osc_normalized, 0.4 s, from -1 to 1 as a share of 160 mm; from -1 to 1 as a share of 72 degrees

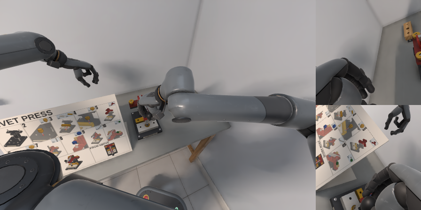R 387 121 980, 0 -1 -100, 37 93 -1, 23, tips 15 27 123, 25 65 124, 6 69 125, -13 40 59. L 482 451 1031, 0 0 -100, -94 33 0, 19, tips 17 -29 123, 25 -65 124, 6 -65 125, -13 -40 66. Base. Head 14 46. Camera 128 19 1334, 67 17 -72, 24 -97 0

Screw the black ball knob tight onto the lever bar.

[-0.009, 0.008, 0.002, 0.005, 0.000, -0.488, 0.60, -0.014, -0.040, 0.011, -0.001, 0.014, 0.001, 0.000, 0.031, 0.008, 0.000, 0.003, -0.006, 0.000, 0.000, 0.000, 0.000, 0.000, 0.000, 0.60, 0.000, 0.000, 0.000, 0.000, 0.000, 0.000, 0.000, 0.000, 0.000, 0.000, 0.000, 0.000, 0.000, 0.000, 0.001, 0.000, 0.000]
